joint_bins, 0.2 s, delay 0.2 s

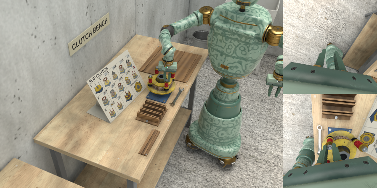R joints 81 29 -73 74 -144 119 150, 559 -200 159, 0 0 -100, 53 -85 0, 16. L joints 86 80 -76 118 132 -118 -77, 371 390 216, 0 0 -100, 42 -91 0, 27. Torso joints 405. Base. Camera 1834 631 1273, -60 -49 -63, -63 78 -1

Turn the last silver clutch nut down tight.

129 128 127 128 129 127 123 72 128 128 128 128 128 128 128 64 128 128 128 128
